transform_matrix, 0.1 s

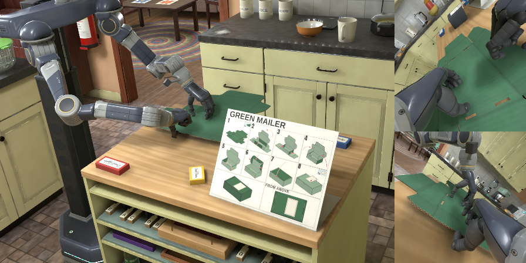R 576 -31 24, 1 41 -91, 3 91 41, 26, tips 16 18 106, 16 76 107, 6 43 75, -10 40 66, -22 39 59. L 570 119 17, 0 0 -100, -100 1 0, 52, tips 15 -13 124, 21 -81 125, 4 -80 125, -12 -81 122, -27 -83 110. Base. Camera 1568 -1402 885, -49 74 -46, 85 51 -9
right matrix: -0.999 0.032 0.014 0.576 0.035 0.913 0.406 -0.031 0.001 0.406 -0.914 0.024; gripper: 0.026; thumb: 0.016 0.018 0.106; index: 0.016 0.076 0.107; middle: 0.006 0.043 0.075; ring: -0.010 0.040 0.066; little: -0.022 0.039 0.059
left matrix: -0.008 -1.000 0.002 0.570 -1.000 0.008 0.002 0.119 -0.002 -0.002 -1.000 0.017; gripper: 0.052; thumb: 0.015 -0.013 0.124; index: 0.021 -0.081 0.125; middle: 0.004 -0.080 0.125; ring: -0.012 -0.081 0.122; little: -0.027 -0.083 0.110
base: 0.000 0.000 0.000

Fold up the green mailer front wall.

right matrix: -0.999 0.029 0.021 0.576 0.035 0.878 0.477 -0.024 -0.004 0.477 -0.879 0.031; gripper: 0.023; thumb: 0.016 0.021 0.105; ring: -0.010 0.040 0.067; little: -0.021 0.040 0.060
left matrix: -0.012 -1.000 -0.020 0.568 -1.000 0.011 0.002 0.117 -0.002 0.020 -1.000 0.007; gripper: 0.055; thumb: 0.017 -0.012 0.124; index: 0.022 -0.082 0.126; middle: 0.004 -0.082 0.126
